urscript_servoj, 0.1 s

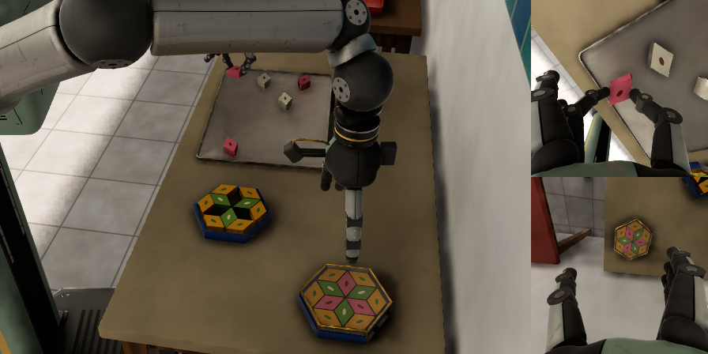R joints 128 29 -141 72 -73 40 34, 630 -339 1092, 0 0 -100, 0 100 0, 126, tips 0 -75 145, 23 74 147, 0 74 147, -23 74 147. L joints 102 73 -121 98 -71 0 -105, 454 486 860, -1 1 -100, 77 -63 -2, 27, tips 0 24 145, 23 -87 140, 0 -21 147, -23 -88 141. Torso joints 740. Base. Camera 489 -1002 1741, 2 76 -65, 100 -3 0
servoj([2.2379, 0.4998, -2.4545, 1.2512, -1.2668, 0.7025, 0.5992]) # right
rq_move(0) # right
set_thumb([0.000, -0.075, 0.145]) # right
set_index([0.023, 0.074, 0.147]) # right
set_middle([0.000, 0.074, 0.147]) # right
set_ring([-0.023, 0.074, 0.147]) # right
servoj([1.7862, 1.2718, -2.1121, 1.7121, -1.2427, 0.0065, -1.8321]) # left
rq_move(200) # left
set_thumb([0.000, 0.024, 0.145]) # left
set_index([0.023, -0.087, 0.140]) # left
set_middle([0.000, -0.021, 0.147]) # left
set_ring([-0.023, -0.088, 0.141]) # left
set_torso([0.740])
set_base([0.000, 0.000, 0.0000])

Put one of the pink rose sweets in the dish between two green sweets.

servoj([2.2367, 0.4988, -2.4552, 1.2487, -1.2664, 0.7034, 0.5982]) # right
servoj([1.8034, 1.2612, -2.0840, 1.7804, -1.2876, 0.0012, -1.7555]) # left
rq_move(230) # left
set_thumb([0.000, 0.018, 0.144]) # left
set_index([0.023, -0.084, 0.142]) # left
set_middle([0.000, -0.012, 0.145]) # left
set_ring([-0.023, -0.092, 0.137]) # left
